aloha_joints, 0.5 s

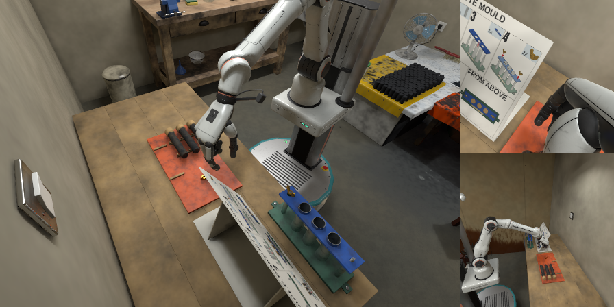R joints -3 18 98 5 39 -12, 694 106 148, -12 22 -97, 99 0 -12, 31, tips 22 30 177, 21 103 178, 9 62 106, -14 57 94, -31 55 84. Torso joints 466. Base. Camera 1067 513 782, -47 -48 -74, -74 68 3
[-0.055, 0.315, 1.714, 0.085, 0.682, -0.212, 0.23, 0.022, 0.030, 0.177, 0.021, 0.103, 0.178, 0.009, 0.062, 0.106, -0.014, 0.057, 0.094, -0.031, 0.055, 0.084, 0.466, 0.000, 0.000, 0.000]

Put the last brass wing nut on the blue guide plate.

[0.113, 0.451, 1.616, 0.441, 0.747, -0.853, 0.22, 0.022, 0.030, 0.177, 0.021, 0.102, 0.178, 0.009, 0.062, 0.105, -0.014, 0.057, 0.094, -0.030, 0.055, 0.084, 0.466, 0.000, 0.000, 0.000]
